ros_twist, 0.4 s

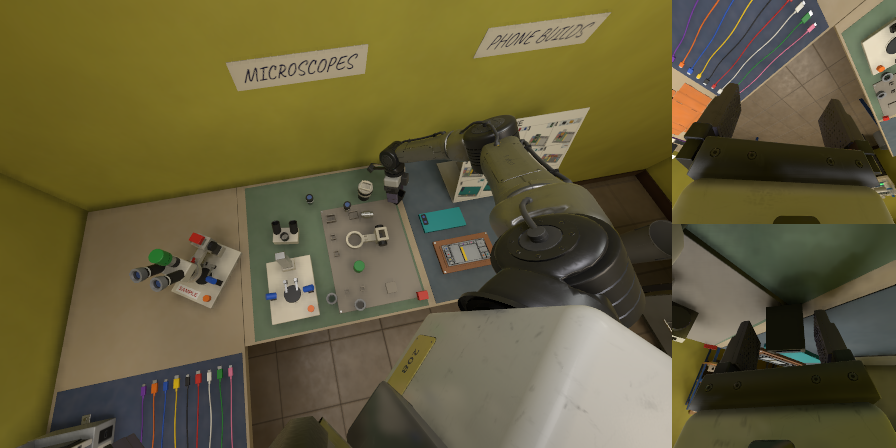R 311 -542 804, -39 13 -91, 23 -95 -23, 65. L 325 375 1142, 0 0 -100, 0 -100 0, 94. Base. Head -50 69. Camera 196 -43 1646, 23 -28 -93, -77 -64 0

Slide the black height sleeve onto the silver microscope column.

right_twist: {linear: {x: -0.004, y: 0.001, z: -0.009}, angular: {x: 0.00, y: 0.00, z: 0.00}}
right_gripper: {position: 0.065}
left_twist: {linear: {x: 0.000, y: 0.000, z: 0.000}, angular: {x: 0.00, y: 0.00, z: 0.00}}
left_gripper: {position: 0.094}
cmd_vel: {linear: {x: 0.000, y: 0.000}, angular: {z: 0.000}}
head: {pan: 0.00, tilt: 0.00}
